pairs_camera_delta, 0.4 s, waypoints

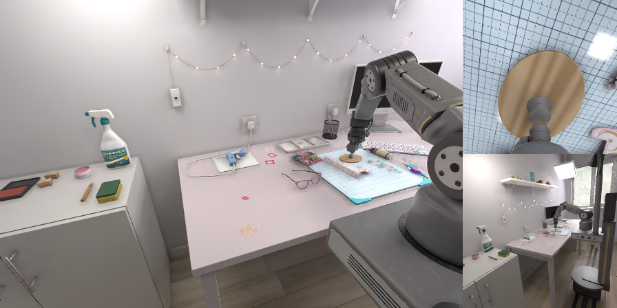R 568 23 980, 6 88 47, 74 28 -62, 40. Base. Camera 501, -6 -89 -45

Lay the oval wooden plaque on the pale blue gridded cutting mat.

position x=-1 y=-5 z=-2 rotation rx=+1.6 ry=+0.1 rz=-0.4
